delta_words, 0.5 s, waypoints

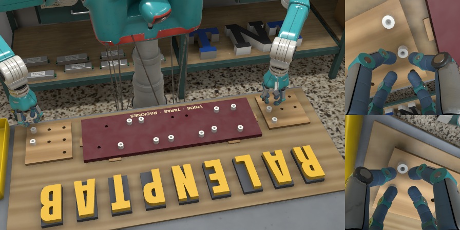R -471 1034 961, -1 100 1, 98 1 -20, 26, tips 0 -20 123, 19 0 123, 0 20 123, -19 0 123. L 346 1033 1058, 0 100 0, -83 1 -55, 26, tips 0 20 123, 20 0 123, 0 -20 123, -19 0 123. Base. Camera 1115, 0 73 69, 100 0 0

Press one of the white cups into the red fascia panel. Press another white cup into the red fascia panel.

R down 41 near 1 tipaway 0 close 9t500504500i497500500m500495500r503500500 L left 1 down 41 away 1 tipaway 0 close 8t500496500i496500500m500503500r503500500 B500500500
